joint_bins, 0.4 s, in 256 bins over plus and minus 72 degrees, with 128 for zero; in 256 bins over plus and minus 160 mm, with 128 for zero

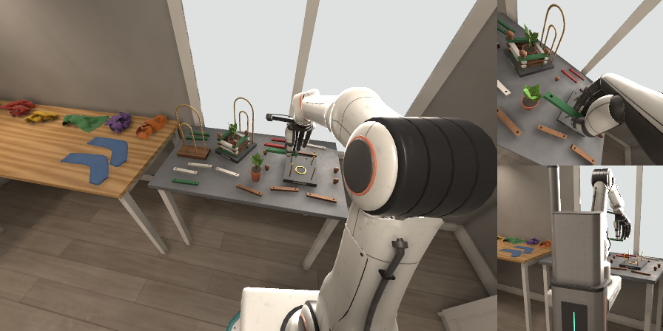R joints -1 13 102 -19 38 6, 681 13 240, -8 1 -100, 99 -15 -8, 12, tips 23 50 176, 32 85 176, 5 83 175, -18 90 173, -39 94 155. Torso joints 502. Base. Camera 23 160 791, 71 3 -70, 4 -100 0

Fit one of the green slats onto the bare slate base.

144 139 122 148 122 99 0 128 128 128 128 128 128 128 128 128 128 128 128 128 128 128 128 128 128 128
